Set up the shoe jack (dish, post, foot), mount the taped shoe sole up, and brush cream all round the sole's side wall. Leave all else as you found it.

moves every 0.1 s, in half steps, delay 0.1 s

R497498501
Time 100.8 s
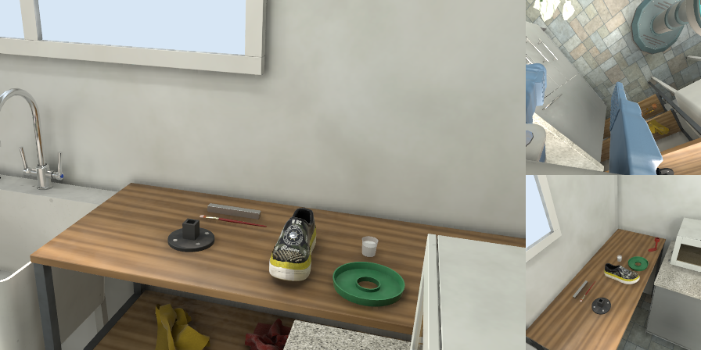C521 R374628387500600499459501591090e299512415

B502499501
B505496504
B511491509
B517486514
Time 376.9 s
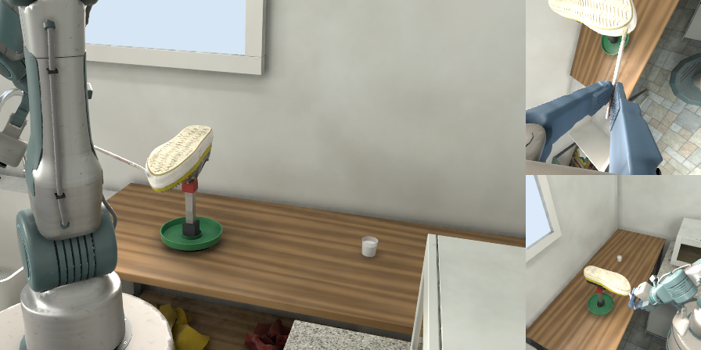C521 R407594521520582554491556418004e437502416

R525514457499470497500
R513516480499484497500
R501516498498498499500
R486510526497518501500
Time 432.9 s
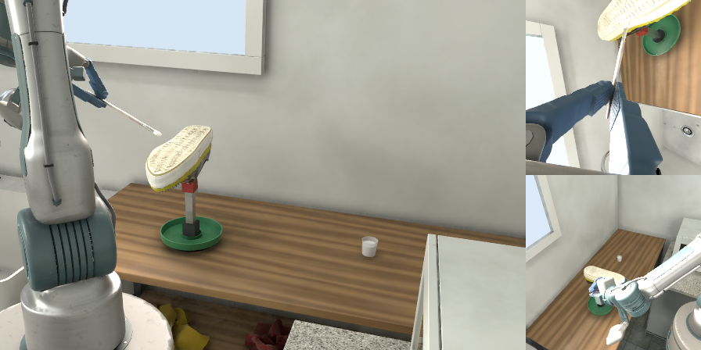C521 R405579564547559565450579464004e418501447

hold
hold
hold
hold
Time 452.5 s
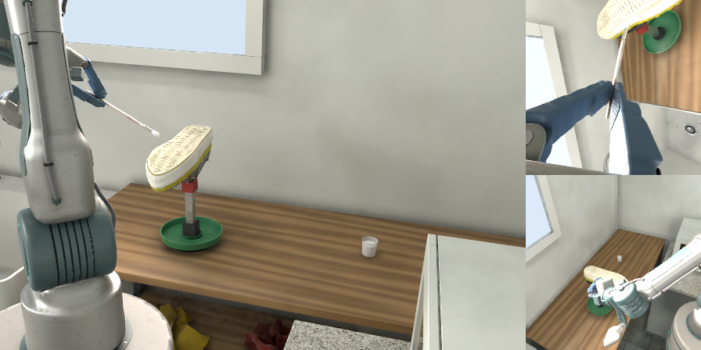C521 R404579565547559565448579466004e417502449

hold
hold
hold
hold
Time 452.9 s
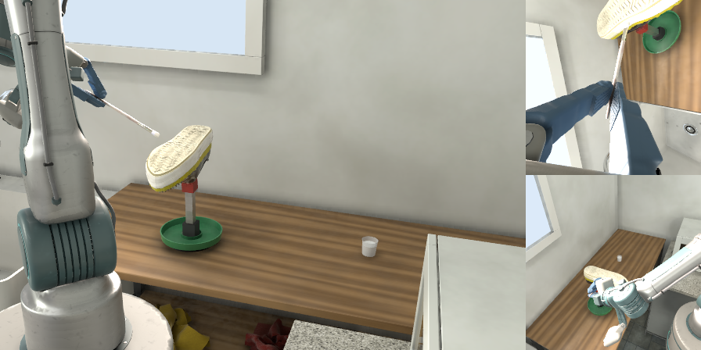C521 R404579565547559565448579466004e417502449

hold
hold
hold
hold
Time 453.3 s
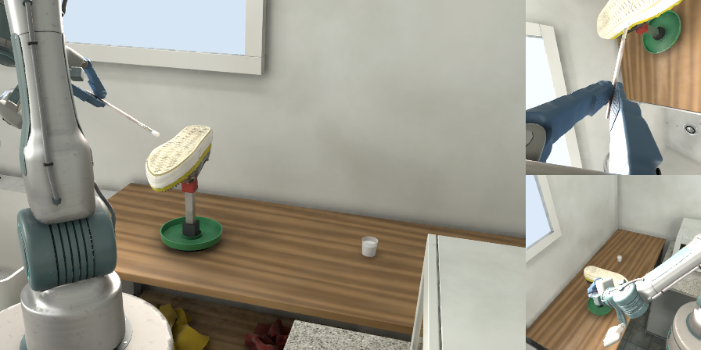C521 R404579565547559565448579466004e417502449

hold
hold
hold
hold
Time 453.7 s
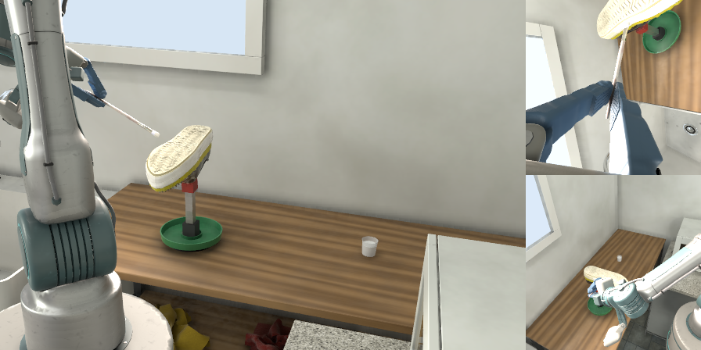C521 R404579565547559565448579466004e417502449

hold
hold
hold
hold
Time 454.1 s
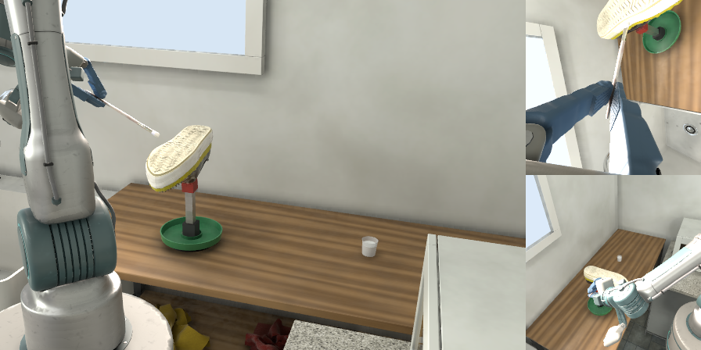C521 R404579565547559565448579466004e417502449

hold
hold
hold
hold
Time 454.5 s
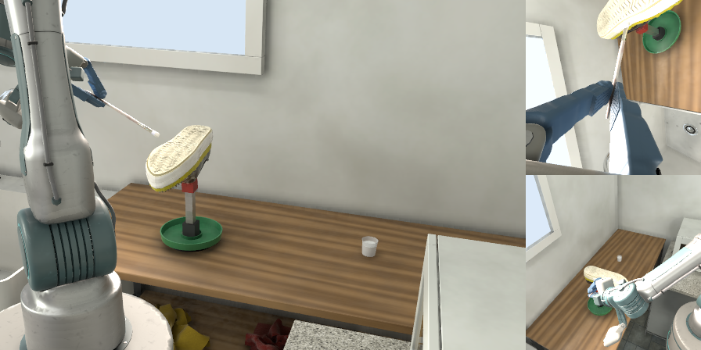C521 R404579565547559565448579466004e417502449

hold
hold
hold
hold
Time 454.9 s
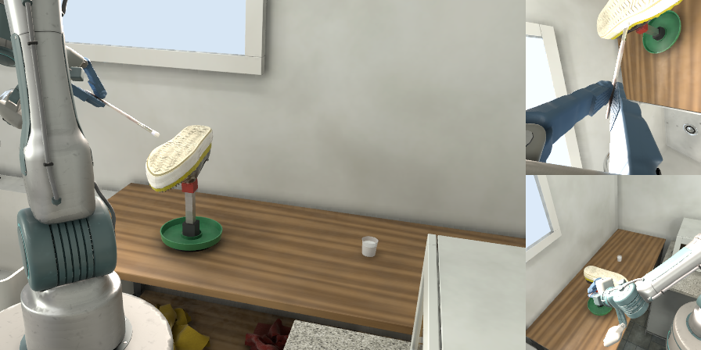C521 R404579565547559565448579466004e417502449

hold
hold
hold
hold
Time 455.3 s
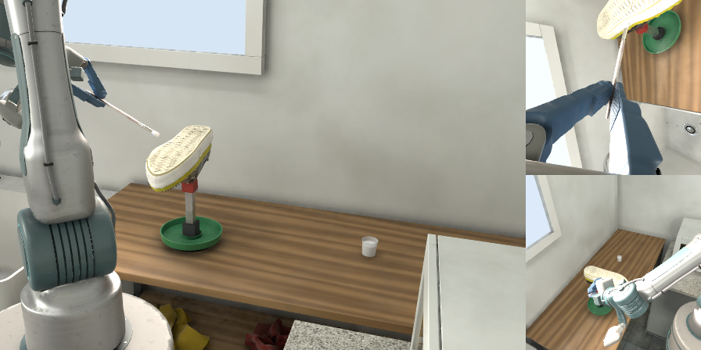C521 R404579565547559565448579466004e417502449

hold
hold
hold
hold
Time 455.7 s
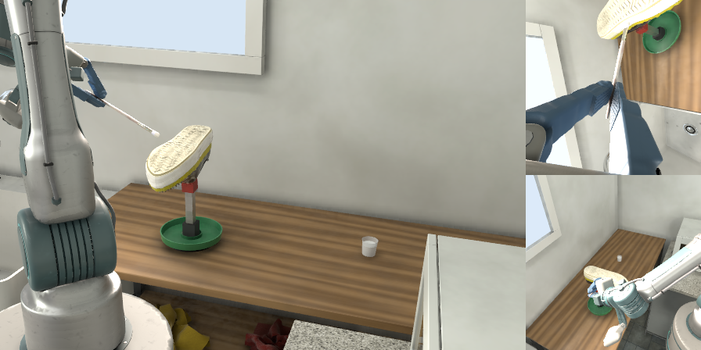C521 R404579565547559565448579466004e417502449

hold
hold
hold
hold
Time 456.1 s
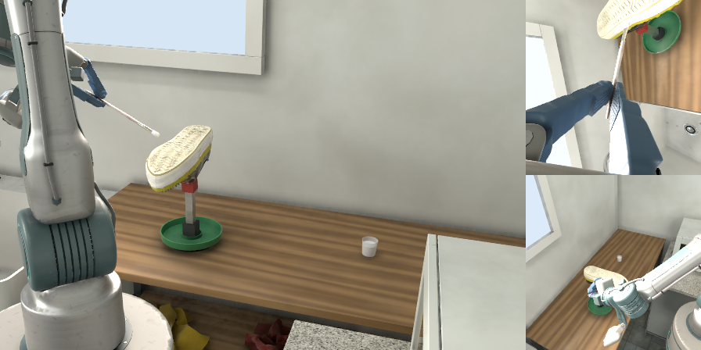C521 R404579565547559565448579466004e417502449

hold
hold
hold
hold
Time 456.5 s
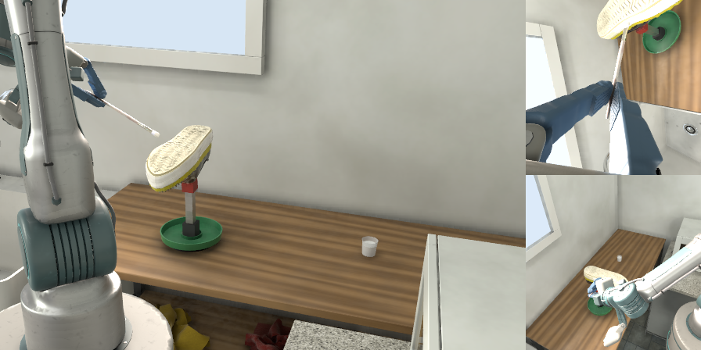C521 R404579565547559565448579466004e417502449

hold
hold
hold
hold
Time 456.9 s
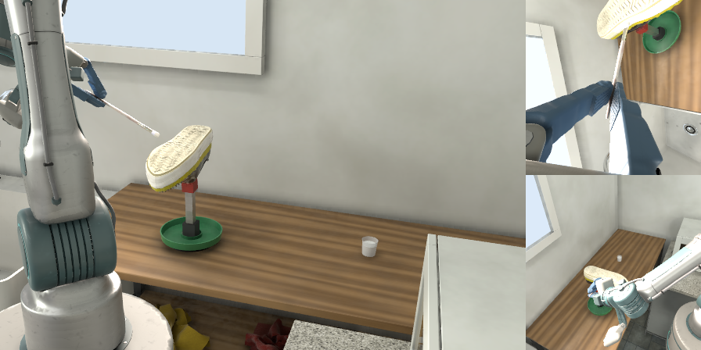C521 R404579565547559565448579466004e417502449

hold
hold
hold
hold
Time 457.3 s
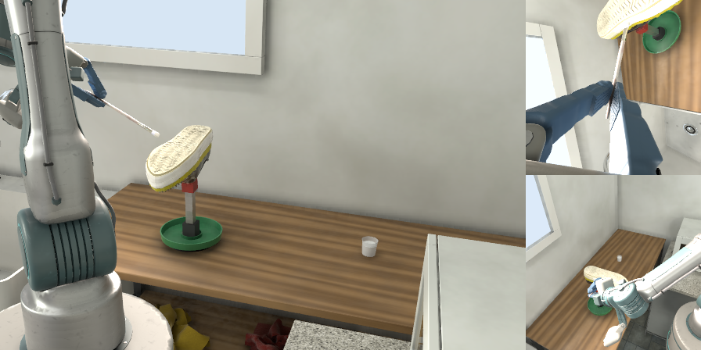C521 R404579565547559565448579466004e417502449

hold
hold
hold
hold
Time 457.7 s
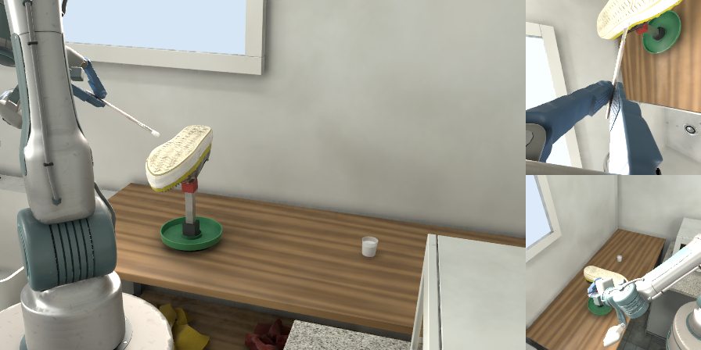C521 R404579565547559565448579466004e417502449

hold
hold
hold
hold
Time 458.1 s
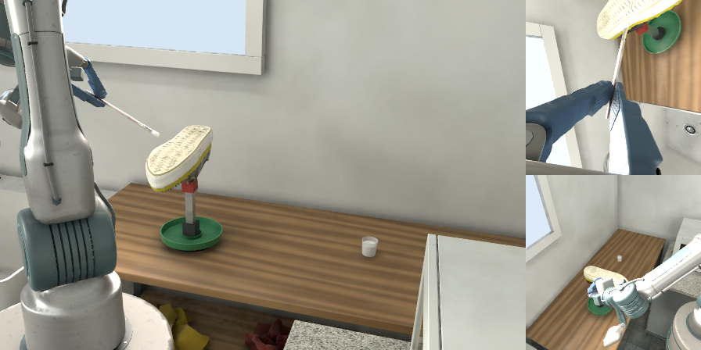C521 R404579565547559565448579466004e417502449

hold
hold
hold
hold
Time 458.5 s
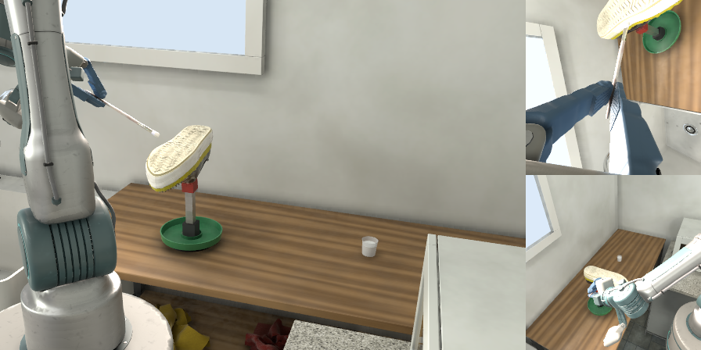C521 R404579565547559565448579466004e417502449

hold
hold
hold
hold
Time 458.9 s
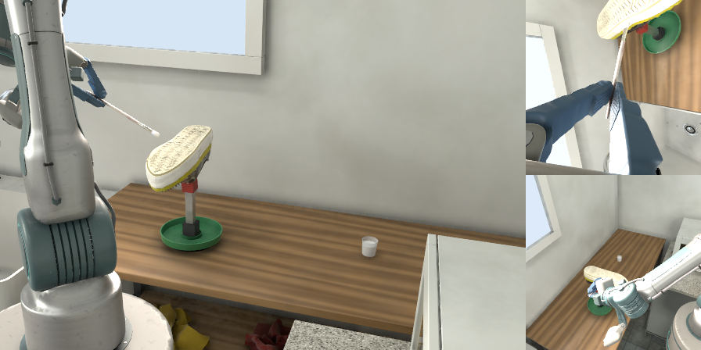C521 R404579565547559565448579466004e417502449

hold
hold
hold
hold
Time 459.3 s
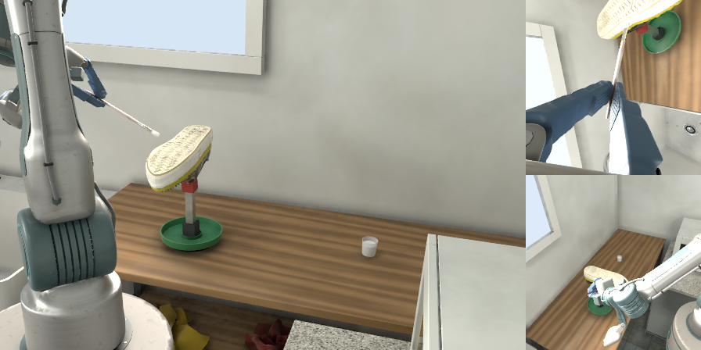C521 R404579565547559565448579466004e417502449

hold
hold
hold
hold
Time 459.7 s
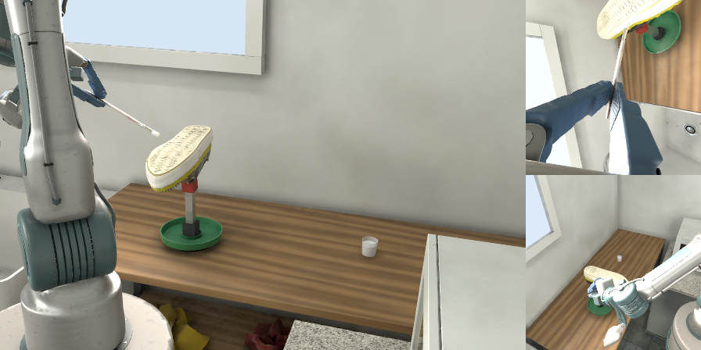C521 R404579565547559565448579466004e417502449

hold
hold
hold
hold
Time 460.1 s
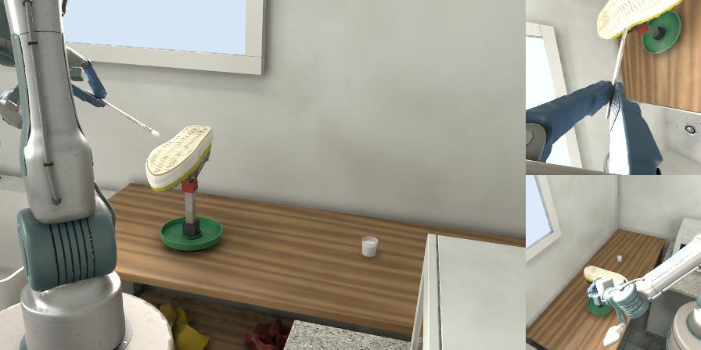C521 R404579565547559565448579466004e417502449

hold
hold
hold
hold
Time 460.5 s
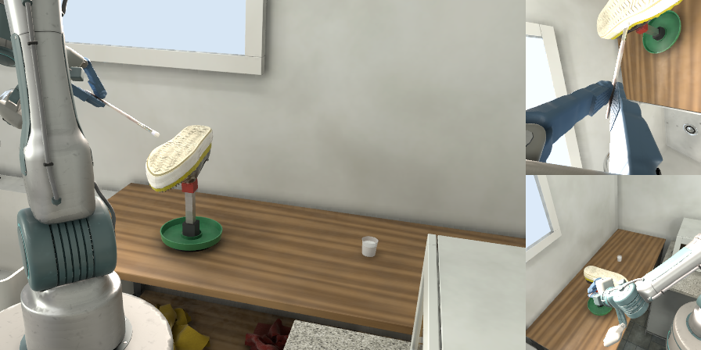C521 R404579565547559565448579466004e417502449

hold
hold
hold
hold
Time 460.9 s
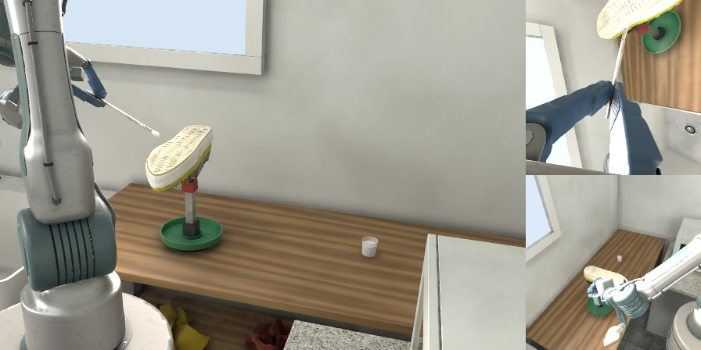C521 R404579565547559565448579466004e417502449

hold
hold
hold
hold
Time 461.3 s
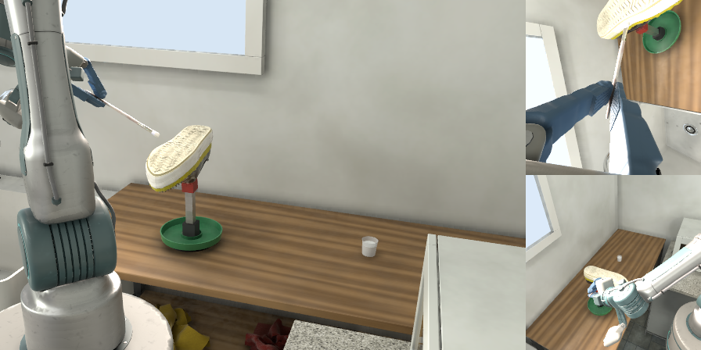C521 R404579565547559565448579466004e417502449

R517488499502504501500
R537476505505510503500
R565462513510518506500
R588452518515524510500
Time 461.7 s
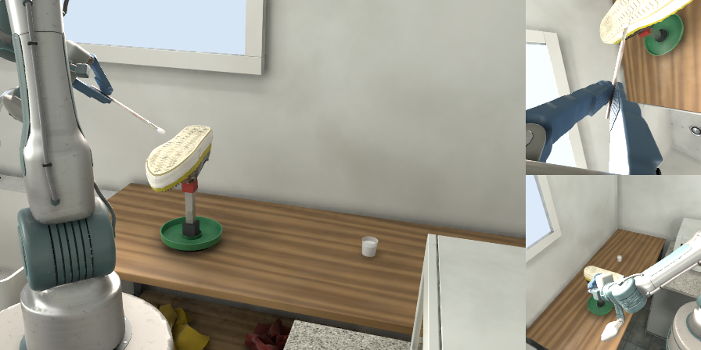C521 R410576567549559564445578471004e418501448

R596446521519530512500
R599444520522534514500
R600446518526538514500
R604452516530540517500
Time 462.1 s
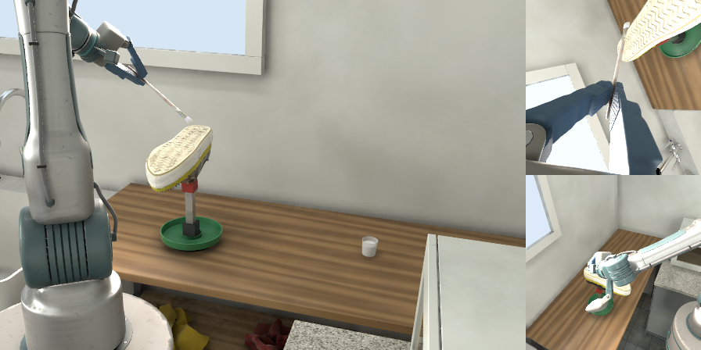C521 R431565572558556560433574496004e421501447

R607464514529542518500
R612474510527544517500
R613490505525544516500
R613504501522544514500
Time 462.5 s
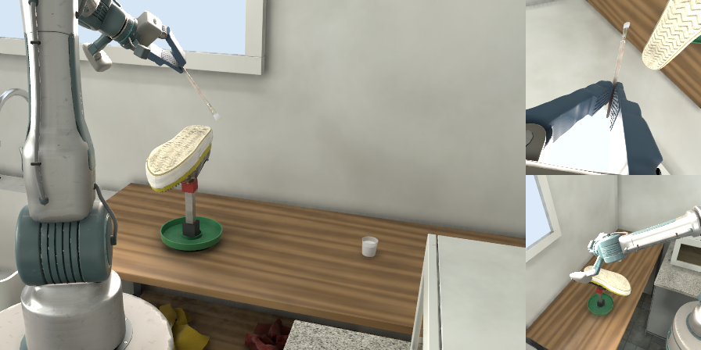C521 R454559576568554550428561533004e423502451

R612518495520542513500
R608532490519542512500
R604542485517542511500
R601550483515542510500
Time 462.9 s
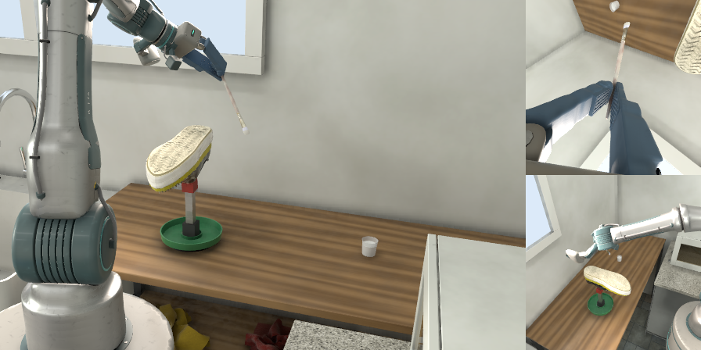C521 R478564575575555535437546562004e427504460

R599554482515540510500
R597556481516540508500
R597554481517540506500
R596554483517540506500
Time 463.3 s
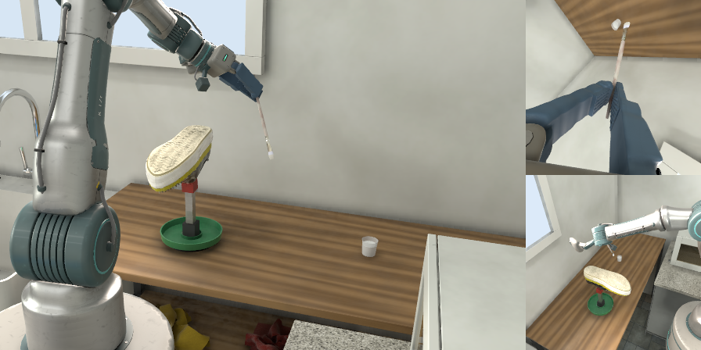C521 R503578572580558516460532586004e435509474

R596554483518540505500
R596556483519540503500
R595554484521538501500
R593554483521538501500
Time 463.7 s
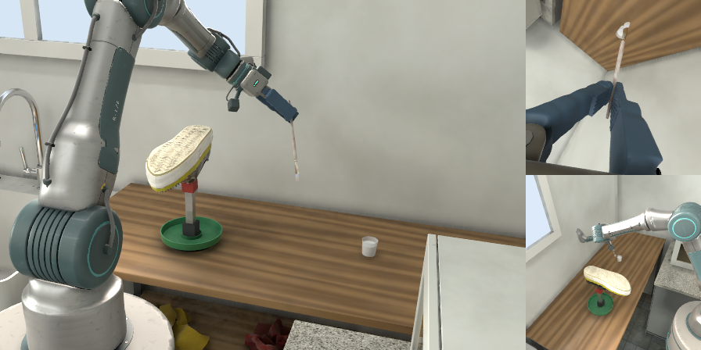C521 R522589570580560502483519597004e442514483

R593554483521536501500
R595554484520532498500
R595552484517530496500
R594554486514526497500
